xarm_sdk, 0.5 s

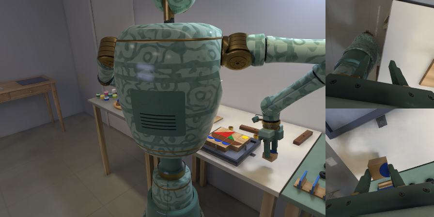R 96 -419 77, -9 -12 -99, 77 -64 0, 43. L 272 125 86, 1 1 -100, 81 -58 1, 49. Base. Camera -774 -186 628, 89 25 -38, 25 -97 -4
right.set_servo_cartesian([96.2, -418.8, 77.2, 179.8, 8.5, 50.1])
right.set_gripper_position(331)
left.set_servo_cartesian([272.5, 125.3, 86.0, 179.6, -0.7, 54.3])
left.set_gripper_position(378)
base.move(0.0, 0.0, 0.0)

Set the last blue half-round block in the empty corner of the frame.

right.set_servo_cartesian([143.6, -301.9, 84.1, 179.8, 9.7, 55.8])
right.set_gripper_position(255)
left.set_servo_cartesian([272.9, 125.3, 85.8, 179.6, -0.6, 54.3])
left.set_gripper_position(382)
